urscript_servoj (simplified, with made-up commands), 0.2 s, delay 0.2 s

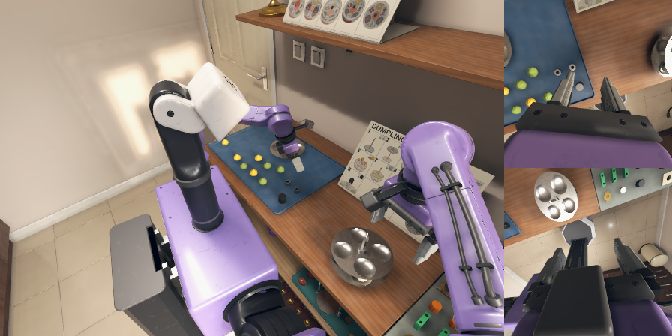R joints 151 54 67 112 0 -130 103, 369 -209 397, 0 0 -100, 0 -100 0, 94. L joints 125 76 66 129 66 92 5, 442 252 212, 28 -12 -95, -34 -94 1, 51. Torso joints 767. Base. Camera 22 -379 863, 27 71 -66, 90 -43 -10
right: servoj([2.6430, 0.9377, 1.1708, 1.9543, -0.0039, -2.2753, 1.8039])
right: rq_move(0)
left: servoj([2.1883, 1.3303, 1.1465, 2.2591, 1.1579, 1.6129, 0.0910])
left: rq_move(117)
set_torso([0.767])
set_base([0.000, 0.000, 0.0000])

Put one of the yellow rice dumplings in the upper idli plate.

left: servoj([2.2062, 1.5059, 1.0354, 2.0668, 1.0586, 1.8487, -0.1539])
set_base([0.000, 0.000, 0.0003])
